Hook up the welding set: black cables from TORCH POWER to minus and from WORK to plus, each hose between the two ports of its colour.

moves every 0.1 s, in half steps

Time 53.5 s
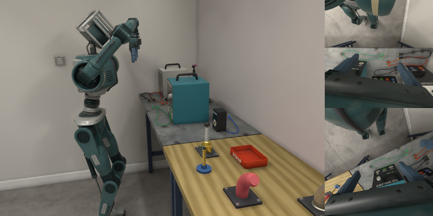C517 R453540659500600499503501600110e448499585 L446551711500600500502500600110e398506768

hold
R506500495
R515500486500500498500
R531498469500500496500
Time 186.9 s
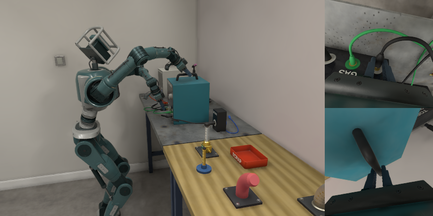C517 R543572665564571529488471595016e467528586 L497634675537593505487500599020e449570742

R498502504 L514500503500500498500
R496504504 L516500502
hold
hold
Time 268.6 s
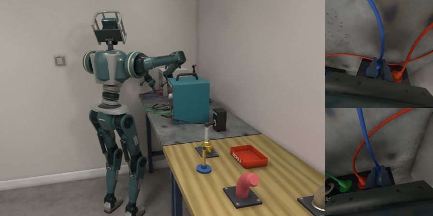C517 R527635768538592508478500598012e527545702 L480636805542590509479500598013e386559808

R508498503
R517498506
R521498508
R521500506
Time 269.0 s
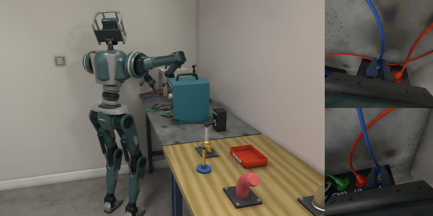C517 R530635769538592508478500598012e527546702 L480636805542590509479500598013e386559808

R519500504
R516500502
R516500502502502498500
R519500504
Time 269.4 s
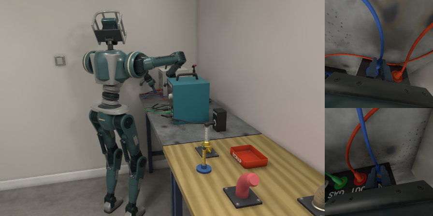C517 R533635769538592508479500598012e528546702 L480636805543590509479500598013e386558808

hold
hold
hold
R523500506502498496500
R531500507
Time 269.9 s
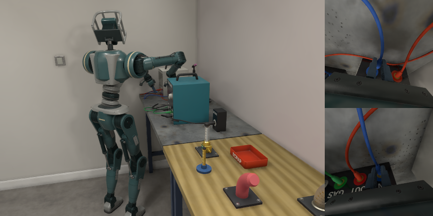C517 R534635770538592508479500598013e528546702 L480636805543590509479500598013e386559808

R533500509502500496500e502510498
R537498508501502494500e503514494
R537498508 L504502502
R535498509503500492500
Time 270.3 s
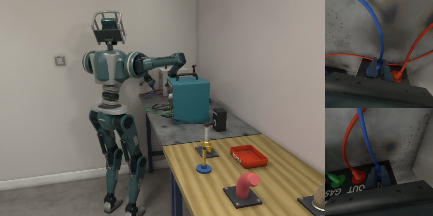C517 R536635770537593507479501598013e528548701 L480636805543590509479500598013e386559808

hold
R527498507
R519498506503500494500
R508498503502500498500
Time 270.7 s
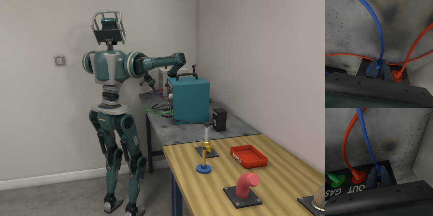C517 R536635770538592507479501598012e528549701 L480636805543590509479500598013e386559808

R502498502
R498498500
R496498500
hold
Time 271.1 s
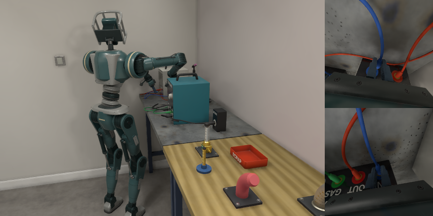C517 R536635770538592508479500598012e528548701 L480636805542590509479500598013e386559808

hold
R496498500500498502514
hold
R498500500500500500500
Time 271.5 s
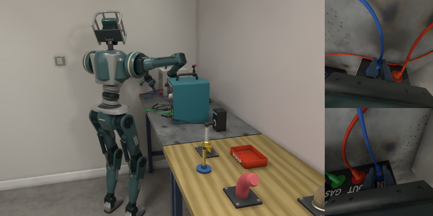C517 R535635770538592508478500598026e528548701 L480636805543590509479500598013e386559808

hold
R496496498
R488484497
R475466494
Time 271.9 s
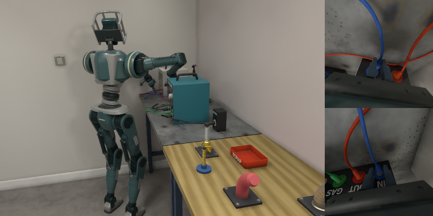C517 R534634770538592508478500598026e528548700 L480636805542590509479500598013e386559808

R461448492
R453430497502500500500
R455416509504500500500e496454496
R460408520506502499530e490452505
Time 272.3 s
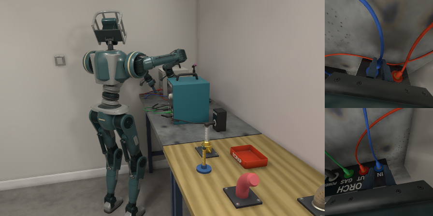C517 R525619770538592510478498598026e528540699 L480636805542590509479500598013e386558808

R465402532508502499500e488452505
R472402537510502499500e485456510
R478398542510502501500e483458512
R487400548510500501500e481460514
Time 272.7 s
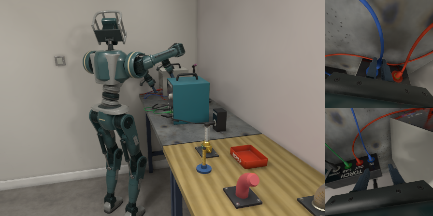C517 R519598778539591516480491598056e525530701 L480636805542590509479500598013e386559808

R497402553510500499500
R506406558510502499500
R514408561510502499500
R519412568510500499500
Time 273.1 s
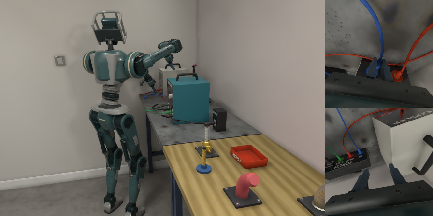C517 R520577790539589522481484597056e520524706 L480636805542590509479500598013e386558808

R520422576512500499500e462480546
R517442591512500499500e453488557
R516464601514500499500
R514486603514500499500
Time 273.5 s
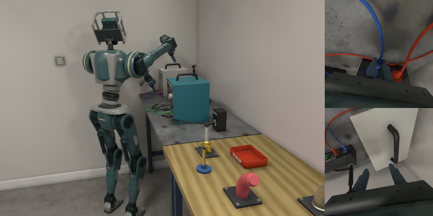C517 R524564809539587529481476595056e511522718 L480636805543590509479500598013e386558808

R512504597512500497500
R508518580510500497500
R506536556508500497500
R507546531
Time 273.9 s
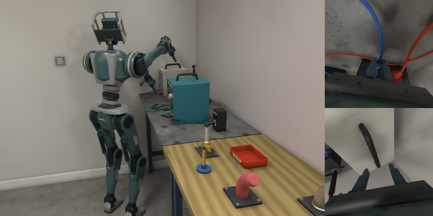C517 R525567826540584535481470594056e499529732 L480636805543590509479500598013e386558808

R505552512
R502544502502500500500
R500532500
R500518500
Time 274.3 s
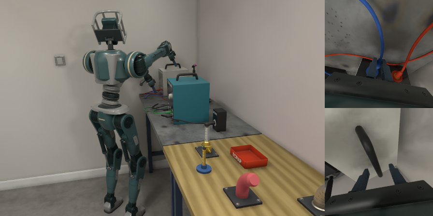C517 R526576827541584536481469593056e500534732 L480636805542590509479500598013e386558808

hold
R500502500
hold
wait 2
L506500495
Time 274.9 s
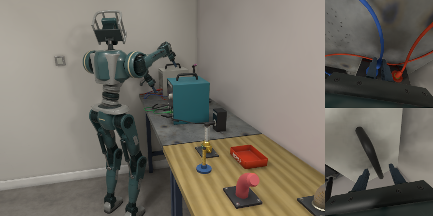C517 R526577827541584536481469593056e500535732 L480636805542590509479500598013e386558808

L513502491500502498500
L515502490
L511502493
L506500495
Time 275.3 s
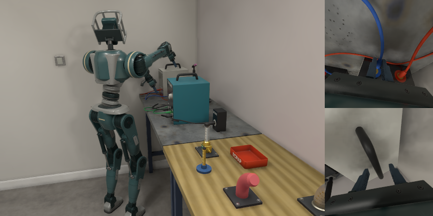C517 R526577827541584536481469593056e500535732 L483636804543590509480501598013e388559807

hold
hold
hold
L500500500
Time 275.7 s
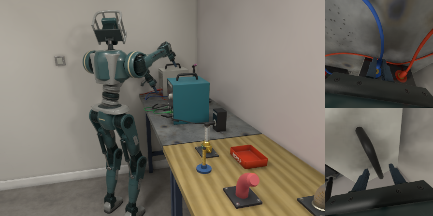C517 R526577827541584536481469593056e500535732 L483636803543590509480501598013e389559807

hold
hold
R500498500500500500460 L506500499500500502500
R500496502500500500460 L514500501
R500496502500500500460 L518500502500498502500
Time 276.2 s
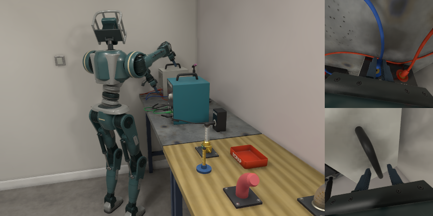C517 R526577828541584536481469593042e500534733 L485636804543590509479500598013e390559806

R500498500500500500460 L516500502
R500500500500500500462 L514500503
L514500503
R498504500 L517500504
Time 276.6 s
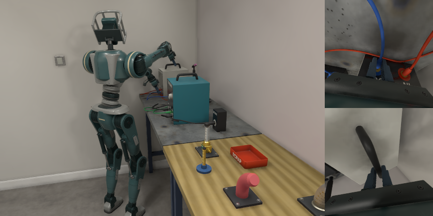C517 R526577827541584536481469593016e500535733 L488636804542590509478500598013e393560805

R496504502 L518500502500502498500
L514500501
hold
hold
hold
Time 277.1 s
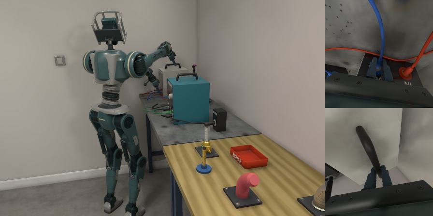C517 R526577827541584536481469593016e500534732 L489636805542590509479500598013e395561804

R494510501 L516498502502500496500
R492514501e500494498 L526498503
R490518499e502496498 L535498507
R488522499 L539498508501500494500
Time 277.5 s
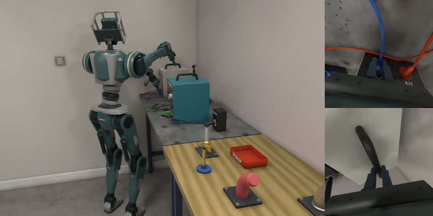C517 R526577827542583537480468593016e500534732 L491636805542590509479500598013e397561803

L535498507501500492500
hold
L531498505
L529498505501500492500
R490514499 L518498502501500494500
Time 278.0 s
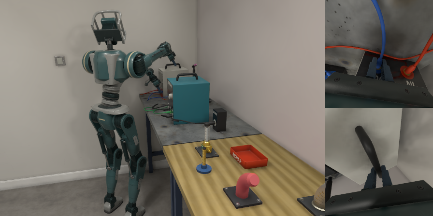C517 R526577827542582538480468593016e501534732 L491637805541591509479500598013e398562803

R494506501 L508496499500500496500
R496502502 L502496498500500498500
R498500502 L498496496
hold
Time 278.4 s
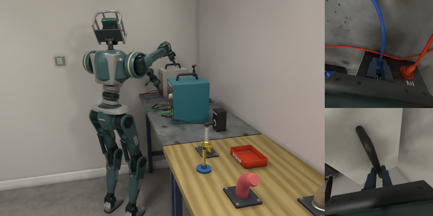C517 R526577827541583536480469593016e500533732 L491637805542590509479499598013e397562803

L498496496
hold
hold
R498500502500500502517 L498496496498500500513
hold
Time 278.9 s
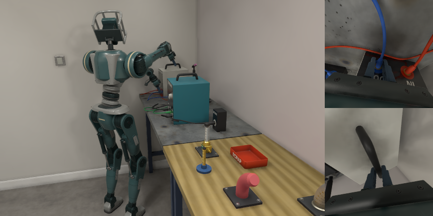C517 R526577827541584536480469593021e500533732 L491636805542591509479500598024e397561803

hold
hold
L500502500
R500500500
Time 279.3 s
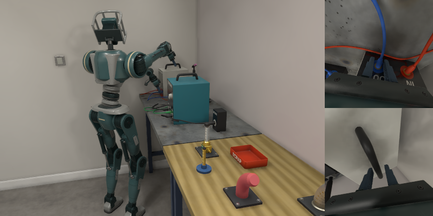C517 R526577828541584536481469593033e499534733 L491636805542590509479500598026e396561803

R500492500 L496496500
R500480500 L490488499
R500464500 L481476496e479476512
R498450498 L471462493e472466517
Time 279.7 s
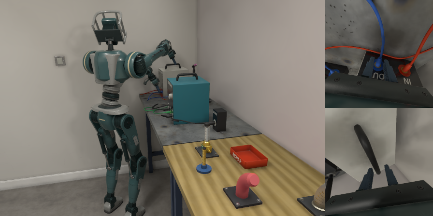C517 R526571828541584536481469593033e498532733 L488633804542590509479500598026e394559805

R492444499e482474504 L461454490
R486452497 L453456489
R480462496 L446460487
R471464493 L444462485
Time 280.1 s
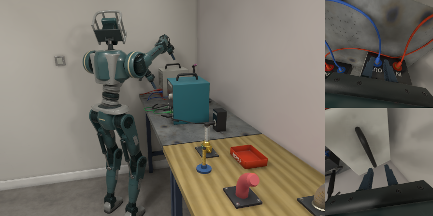C517 R522561827541584536481469593033e496527733 L477623802542590509479500598026e384551809

R471466495 L448462487
R480476496 L457470490
R490488497 L469478493
L481488496
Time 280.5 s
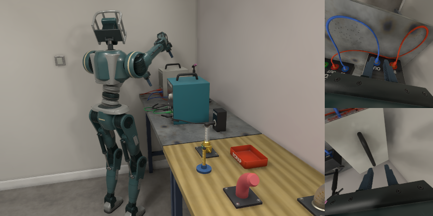C517 R518557826541584536481469593033e495524732 L469617800542590509479500598026e375547811

L492494499
R500500500 L498498498
hold
L500500500
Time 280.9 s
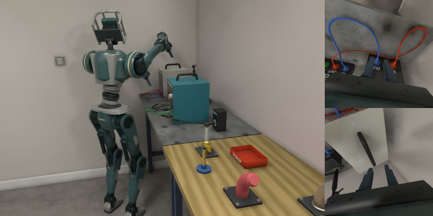C517 R518557826541584536481469593033e495524732 L468616800542590509479500598026e374546811

hold
hold
hold
hold
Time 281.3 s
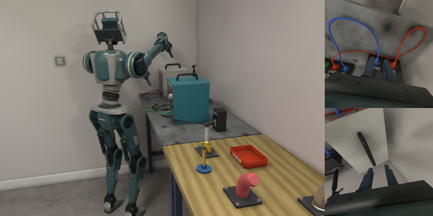C517 R518557826541584536481469593033e495524732 L468616800542590509479500598026e374546811

done
